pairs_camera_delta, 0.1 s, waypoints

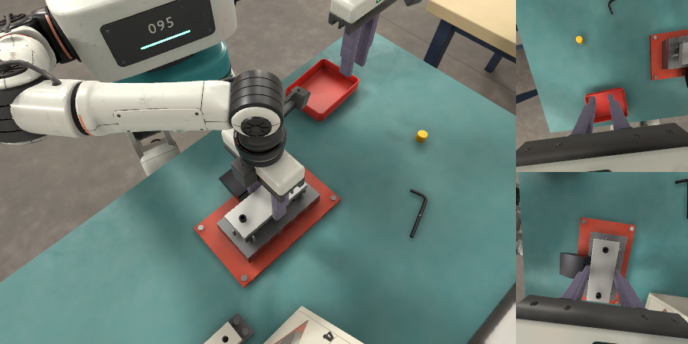R 15 49 646, 6 49 87, 66 63 -41, 56. L 187 -213 714, 7 50 86, -75 60 -29, 30. Base. Camera 655, -6 -50 -87

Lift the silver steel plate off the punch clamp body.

R: position x=+0 y=-4 z=-6 rotation rx=+0.0 ry=-0.3 rz=-0.7 grip=-10 | L: position x=-1 y=-1 z=+0 rotation rx=-0.2 ry=+0.1 rz=+0.9
